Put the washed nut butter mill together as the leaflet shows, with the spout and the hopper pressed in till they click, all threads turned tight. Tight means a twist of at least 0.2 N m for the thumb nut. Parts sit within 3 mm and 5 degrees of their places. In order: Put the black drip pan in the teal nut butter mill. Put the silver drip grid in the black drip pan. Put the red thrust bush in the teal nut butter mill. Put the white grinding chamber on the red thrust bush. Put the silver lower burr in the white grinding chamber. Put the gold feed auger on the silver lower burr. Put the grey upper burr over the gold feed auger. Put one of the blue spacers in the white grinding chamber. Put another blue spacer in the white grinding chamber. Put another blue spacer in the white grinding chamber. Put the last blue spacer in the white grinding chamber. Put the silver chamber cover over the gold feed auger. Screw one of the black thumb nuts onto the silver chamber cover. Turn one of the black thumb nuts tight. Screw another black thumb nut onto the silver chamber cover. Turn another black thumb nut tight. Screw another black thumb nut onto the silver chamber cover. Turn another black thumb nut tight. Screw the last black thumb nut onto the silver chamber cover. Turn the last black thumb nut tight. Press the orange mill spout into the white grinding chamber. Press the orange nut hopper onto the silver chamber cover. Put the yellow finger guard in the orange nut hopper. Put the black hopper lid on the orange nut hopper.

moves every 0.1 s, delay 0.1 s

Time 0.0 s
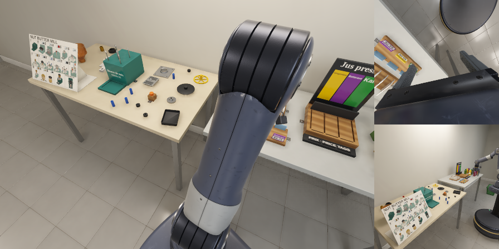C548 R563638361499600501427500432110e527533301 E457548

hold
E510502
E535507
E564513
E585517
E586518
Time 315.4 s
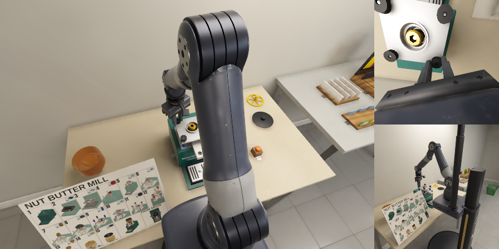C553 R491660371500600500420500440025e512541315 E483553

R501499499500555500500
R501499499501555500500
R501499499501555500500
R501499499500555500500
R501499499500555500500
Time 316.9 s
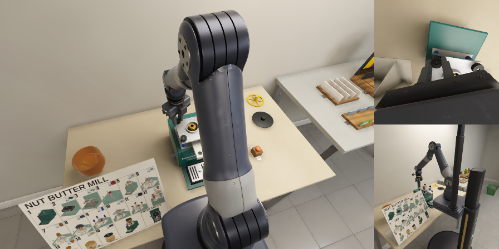C553 R491660371500600500577500564025e512541315 E483553

hold
hold
R500499499500477499510
R501499499500454499509
R501499499500446500500
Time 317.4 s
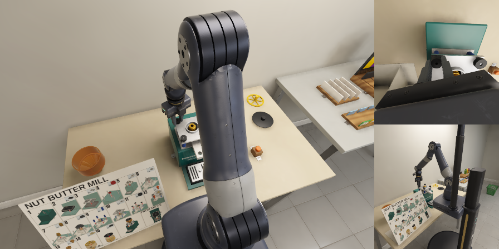C553 R491660371500600500575500566029e512541315 E483553

R501500499499444500500
R500500499499445500500
R500500500500445500500
R501499500500445500500
R501499499499445500500
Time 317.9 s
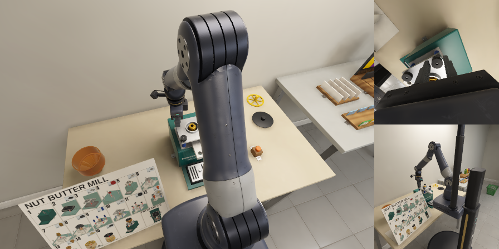C553 R491661370500600500481500598034e512541315 E483553

R501499499499445500500
R501500500500445500500
R501499500500444500500
R501499499499445500500
R500499499499445500500
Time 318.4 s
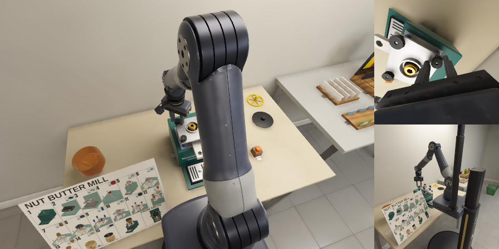C553 R491660371500600500406500534034e512541315 E483553

R500500500500445500500
R501500500500445500500
R501500499499445500500
R501499499499444500500
R501499499500445500500
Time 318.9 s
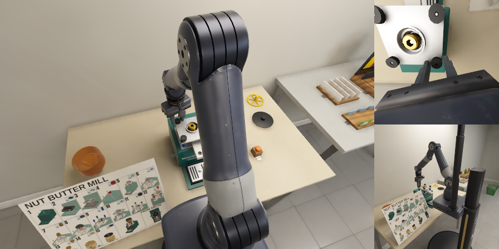C553 R491661371500600500424500435034e512541316 E483553

R501499499500445500500
R500499499500445500500
R500500500500446500500
R501500500500445500500
R501499500499445500500
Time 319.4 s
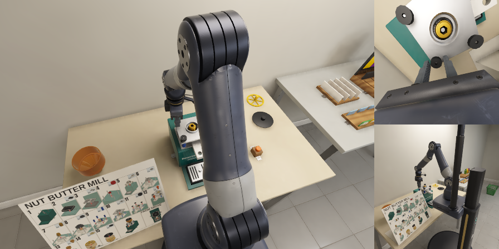C553 R491660370500600500517500401034e512541315 E483553

R501499499499444500500
R501500499500444500500
R501500499500444500500
R500499499500444500500
R500499500500449500500
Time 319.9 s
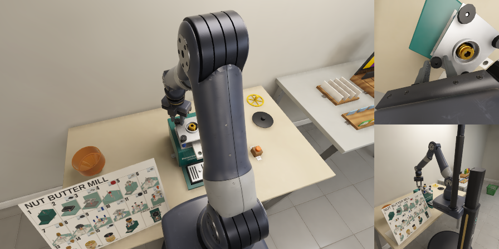C553 R491661370500600500594500465034e512541315 E483553

R501499500500467500500
hold
hold
R500500499500500500487
hold
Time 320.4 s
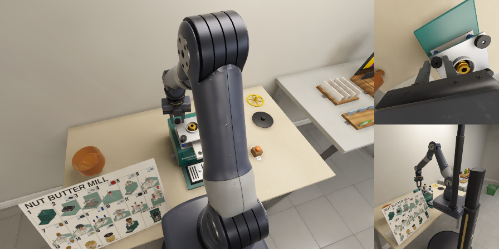C553 R491660371500600500599500513034e512541315 E483553

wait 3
R501499499500500500495
hold
hold
R500499499500524500500
R500499499500547500500
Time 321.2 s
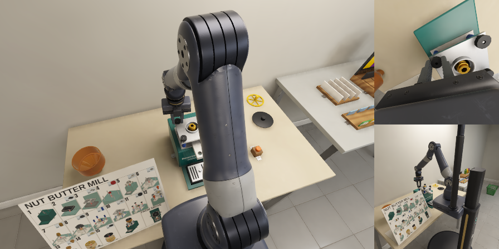C553 R491661370500600500600500509025e512541315 E483553

R501499499501555500500
R501499499501554500500
R501499499501554500500
R501499499500555500500
R501499499500555501500
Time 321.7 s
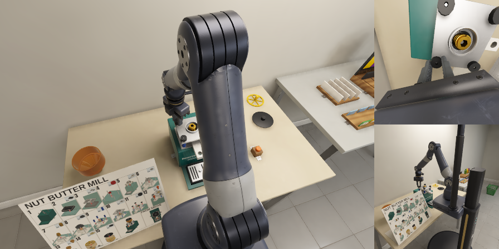C553 R491661370500600500559500420025e512541315 E483553

R501499499501555501500
R501499499501556500500
R501499499500555500500
R501499499500556500500
R501499499500556500500
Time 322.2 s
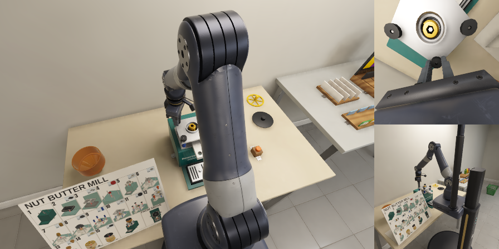C553 R491661371500600500461500408025e512541315 E483553

R501499499500555500500
R501499498501555500500
R501499498501556500500
R501499498501555500500
R501499498500554500500
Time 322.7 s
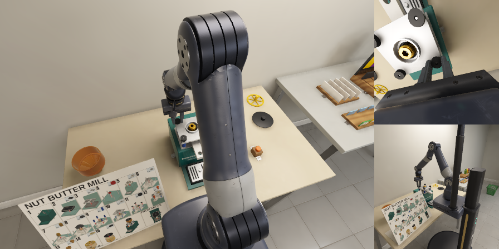C553 R491661371500600500401500487025e512541315 E483553

R501499498500556500500
R501499498501555500500
R500499498501555500500
R500499498501555500500
R500499498500556500500
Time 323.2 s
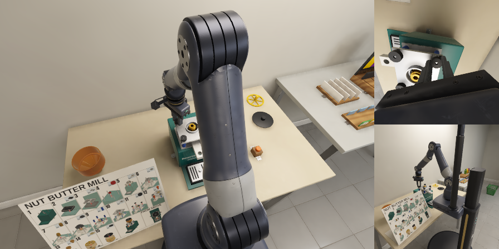C553 R491661371500600500439500579025e512541315 E483553

R500499499500556500500
R500499499501555500500
R500499499501556500500
R500499499501555500500
R500499499501555500500
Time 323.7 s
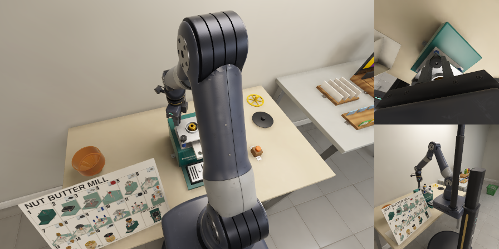C553 R491661371500600500538500592025e512542316 E483553

R500499499501550500500
R500499499501533500500
hold
hold
R500499499501500500500
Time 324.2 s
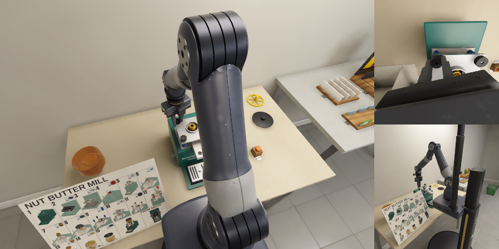C553 R491661370500600499584500555025e512542316 E483553

hold
R500499499501496500510
R500499499501476500509
R500499499500455500500
R501499500500447500500
R501500500500445500500
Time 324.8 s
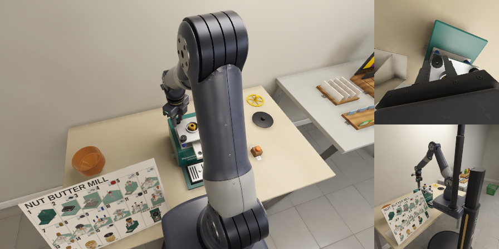C553 R491661370500600500552500586034e512541316 E483553

R501500499500445500500
R501499499499444500500
R501499500499445500500
R501500500500445500500
R501500499500445500500
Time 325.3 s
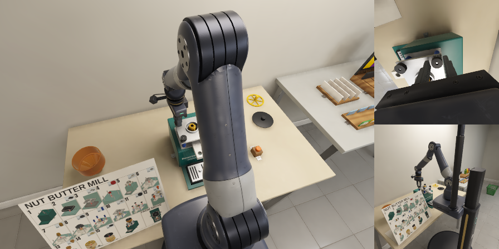C553 R491661371500600500452500588034e512542316 E483553

R500499499500446500500
R500499500499445500500
R501499500499445500500
R501500499499445500500
R501499499500445500500
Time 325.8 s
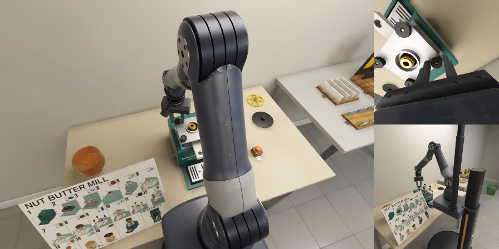C553 R491661371500600500400500503034e512542316 E483553

R501499499500444500500
R501499500500445500500
R500500500499444500500
R500500499499444500500
R501500499500444500500
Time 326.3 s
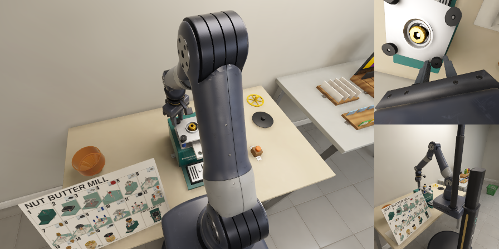C553 R491661371500600500447500415034e512541316 E483553

R501499499500444500500
R501499500500445500500
R500499500500445500500
R501499499500446500500
R501499499500444500500
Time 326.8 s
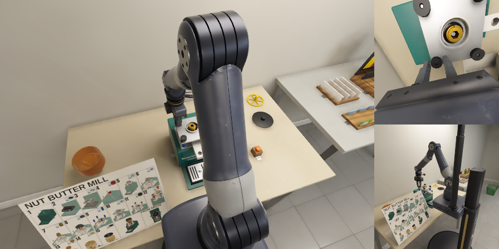C553 R491661371500600500547500411034e512541315 E483553

R501500500499445500500
R500500500499444500500
R500500499500444500500
R501499499500448500500
R501499499500469500500
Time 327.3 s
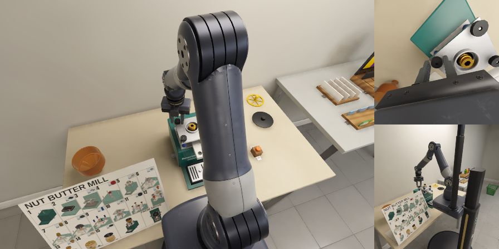C553 R491661370500600500600500496034e512542316 E483553

R501499500500489500500
hold
R501500499500500500488
R501500499
hold
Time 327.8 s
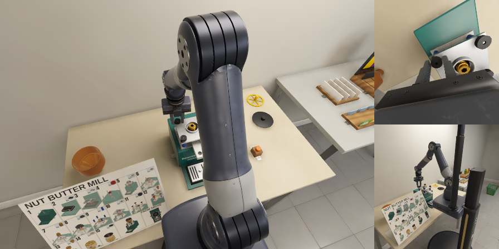C553 R491661370500600500599500514028e512541316 E483553

hold
hold
R500499500500500500493
R500499500500500500504
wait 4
R501499500501524500500
R500499500501547500500
R501499500501555500500
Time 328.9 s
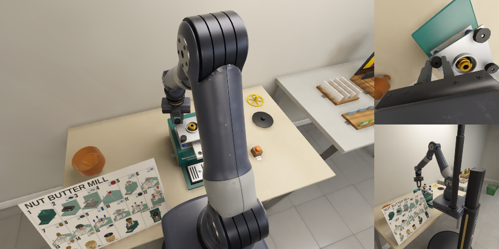C553 R491661370500600500600500490026e512542316 E483553

R501499500501555500500
R501499500501556500500
R501499500501556500500
R501499499501556500500
R501499499501556500500
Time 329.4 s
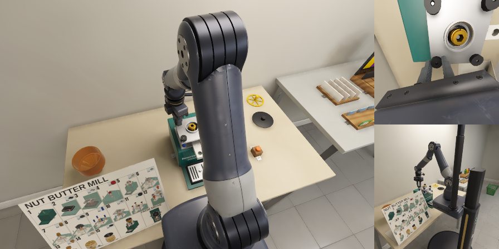C553 R491661371500600500542500409026e512542316 E483553

R501499499501556500500
R501499499501555500500
R502499499501556500500
R502499499501555500500
R501499498501556500500
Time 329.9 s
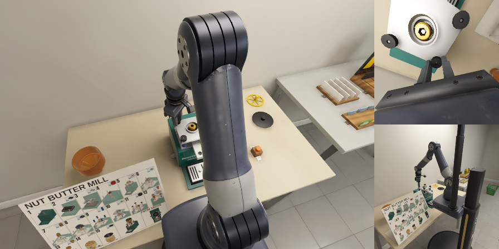C553 R491661371500600500443500418026e512542316 E483553

R501499498501555500500
R501499498501555500500
R501499498500556500500
R501499498500555500500
R501499498500555500500
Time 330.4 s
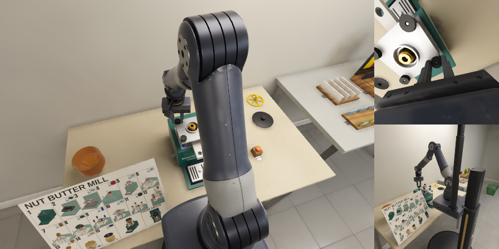C553 R491661371500600500400500508026e512542316 E483553

R501499498500555500500
R500499498500556500500
R500499498501556500500
R500499498501555500500
R500499498500555500500
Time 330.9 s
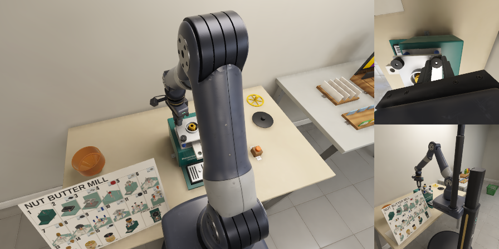C553 R491661371500600500457500590026e512542316 E483553

R500499498500556500500
R500499499501556500500
R500499499501555500500
R500499499501554500500
R500499499501552500500
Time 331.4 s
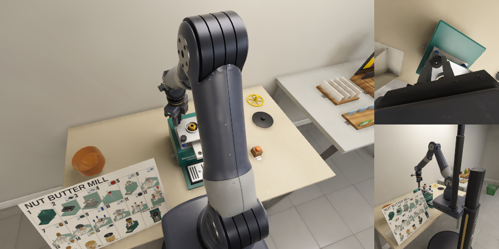C553 R491661370500600500556500583026e512542316 E483553

R500499499501532500500
R500499499501511500500
hold
hold
R500499500500477500510
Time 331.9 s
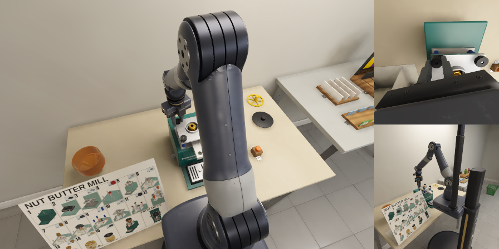C553 R491661370500600500584500555026e512542316 E483553

R500499500500454500508
R500499499500444500500
R501500499500444500500
R501500499500445500500
R501499499500445500500
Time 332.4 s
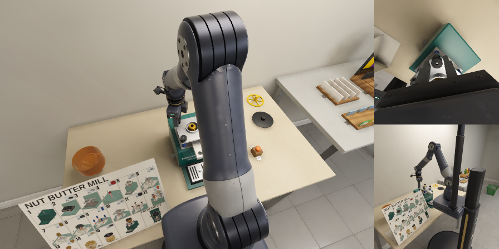C553 R491661371500600500513500599034e512542316 E483553

R501499500500444500500
R501499500500444500500
R501500499499445500500
R501500499499445500500
R500500500500444500500
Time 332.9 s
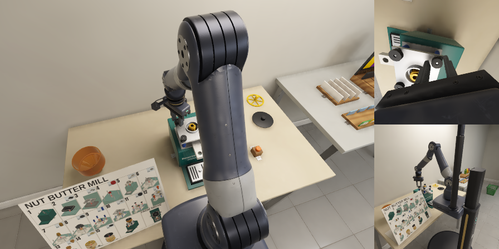C553 R491661370500600500421500561034e512541316 E483553

R500499500500445500500
R501499499499446500500
R501499499499445500500
R501499499500444500500
R500499499500445500500
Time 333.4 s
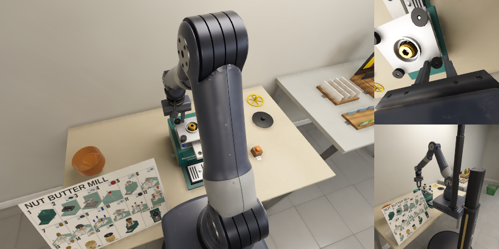C553 R491661370500600500407500463034e512542316 E483553

R500500500500445500500
R501500500500445500500
R501499499500444500500
R501499499499445500500
R501500499499445500500
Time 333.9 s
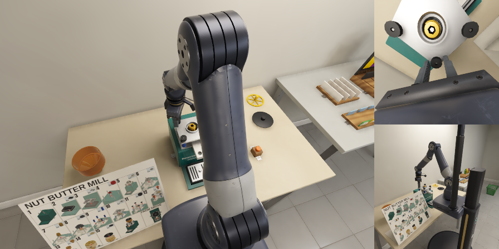C553 R491661370500600500486500401034e512541315 E483553

R501500500500445500500
R501499500500444500500
R500499499500444500500
R500500499500446500500
R501499499500445500500
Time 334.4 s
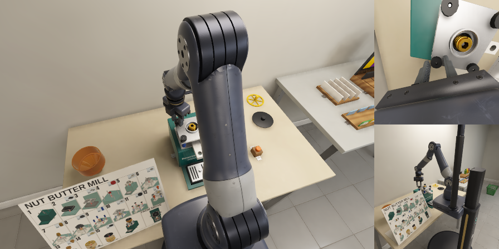C553 R491661370500600500579500438034e512542316 E483553

R501499500500445500500
R501499500500449500500
R501500500500468500500
R501500499500489500500
hold
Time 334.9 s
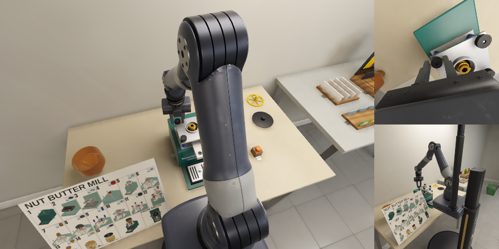C553 R491661371500600500599500513034e512542316 E483553

R500499499500500500485
hold
hold
hold
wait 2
R501499500500522500490
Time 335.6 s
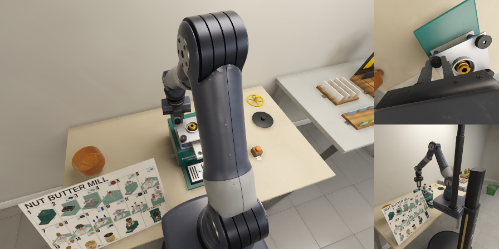C553 R491661370500600500599500514026e512542316 E483553

R501499500500543500500
R501499500501550500500
R501499500501550500500
R501499500501550500500
R501499500501550500500
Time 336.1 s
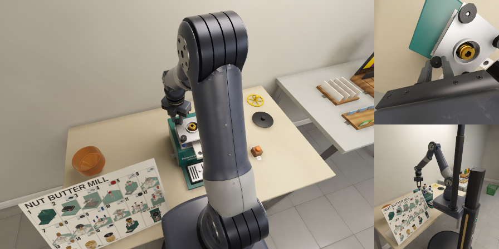C553 R491661370500600500585500447025e512542316 E483553

R501499499501551500500
R501499499501550500500
R501499499501550500500
R501499499501551500500
R502499499501551500500
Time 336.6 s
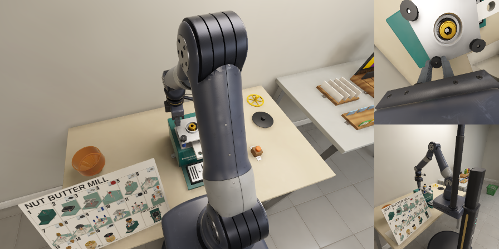C553 R491661371500600500507500400025e512542316 E483553

R502499499501551500500
R502499499501550500500
R501499498501550499500
R501499498501550499500
R501499498501550499500
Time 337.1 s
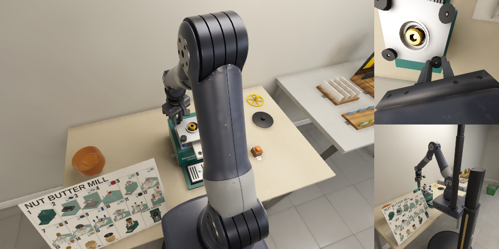C553 R491661371499600500423500437025e512542316 E483553

R501499498500551500500
R501499498500550500500
R501499498500550500500
R501499498500551500500
R500499498500551500500
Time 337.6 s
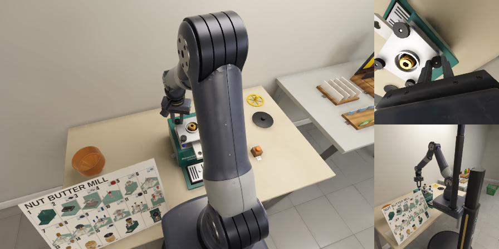C553 R491661371500600500403500525025e512542316 E483553

R500499498501549500500
R500499498501541500500
R500499498500532500500
R500499498500529500500
R500499498500527500500
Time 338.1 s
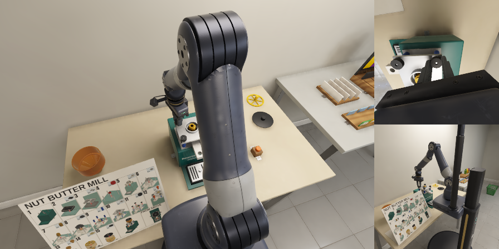C553 R491661371500600500453500588025e512542316 E483553

R500499498501528500500
R500499498501526500500
R500499499501521500500
R501499499500499500500
hold
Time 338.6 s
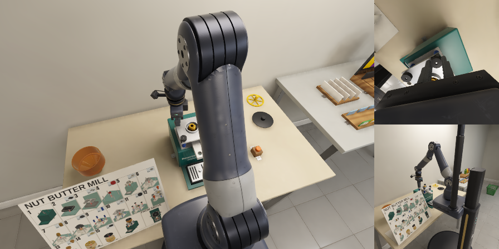C553 R491661371500600500496500600025e512542316 E483553

hold
R500499499
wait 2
R500499499500503500500
R500499499500508500500
R500499499500508500500
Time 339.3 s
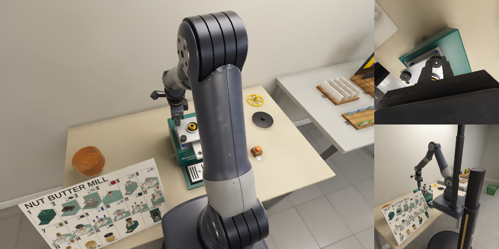C553 R491661371501600500489500599025e512542316 E483553

hold
hold
R500499499500503500512
hold
hold
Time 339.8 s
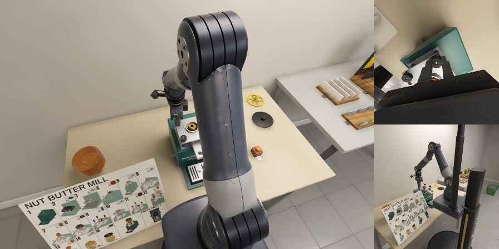C553 R491661371501600500496500600028e512542316 E483553

hold
hold
hold
R501487499
R503474499
R513467498500497501500
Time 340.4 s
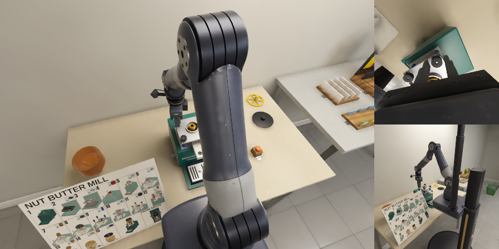C553 R491659370501600500497500600037e512541314 E483553

R526467497500494500500
R540480495500491500500
R548496494500489500500
R550508494500489500500
R550513494500489500500
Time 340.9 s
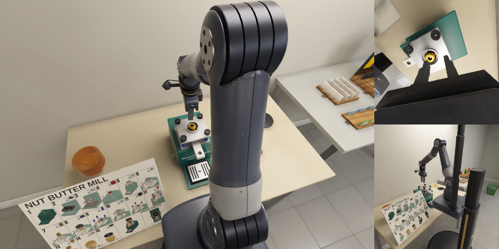C553 R507647369500600500484500599037e521534306 E483553

R549517494500489500500
R549520494500488500500
R548521494500488499500
R547522494500489499500
R547523494500489500500
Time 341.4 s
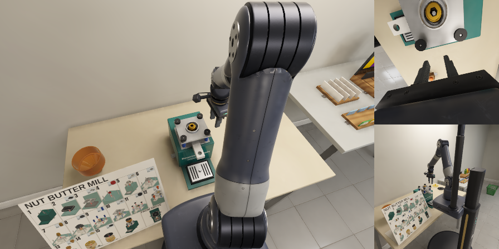C553 R533657366500600501464499593037e532536309 E483553

R547523494500489500500
R546523494500490499500
R545523495500490499500
R546524495500489500500
R546524495500489500500
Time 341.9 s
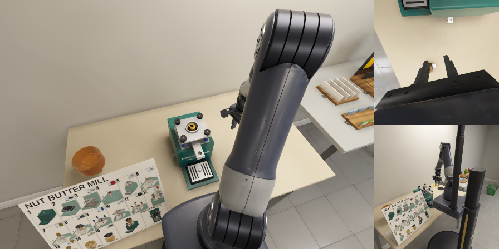C553 R559670364500600500446499584037e545542317 E483553

R545525494500489500500
R544527494500490499500
R542530495500491499500
R537531496500491500500
R524529497500494500500
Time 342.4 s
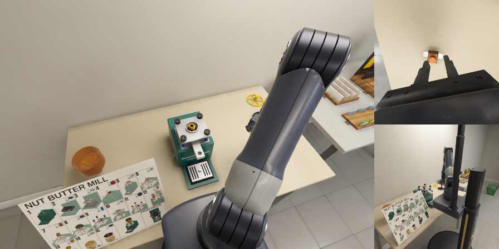C553 R583685361499600500431499572037e563553324 E483553

R510524498
R502514499500499499500
hold
R499499500
hold
